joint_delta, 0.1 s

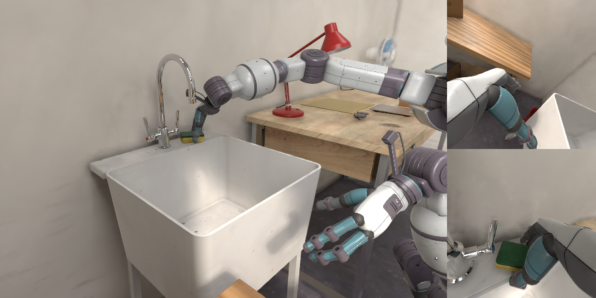R joints 140 31 -114 66 64 -87 129, 1008 -356 890, 32 -3 -95, 6 -100 5, 87, tips 21 4 153, 30 111 155, 6 111 155. L joints 52 13 7 140 1 -99 86, 689 304 897, 72 -40 -56, -40 -91 13, 119, tips 21 13 152, 30 -130 154, 6 -130 154. Torso joints 267. Camera 891 826 1267, 0 -94 -35, -100 0 0

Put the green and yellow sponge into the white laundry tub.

R500500500500500500500499t500500500i500499500m500498500 Lt500500500
